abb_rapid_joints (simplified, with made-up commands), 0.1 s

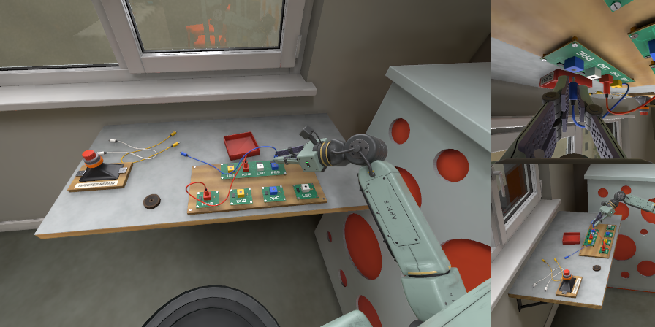R joints 116 70 -75 113 -72 67 -39, 612 -315 76, 71 37 -59, -49 87 -3, 10. Torso joints 577. Camera 230 -32 528, 64 -27 -72, -39 -92 0
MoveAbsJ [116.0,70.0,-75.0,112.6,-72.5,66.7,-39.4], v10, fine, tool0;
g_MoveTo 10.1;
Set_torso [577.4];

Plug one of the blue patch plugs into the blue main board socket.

MoveAbsJ [116.2,69.9,-75.4,112.7,-73.0,66.7,-39.7], v20, fine, tool0;
g_MoveTo 0.0;
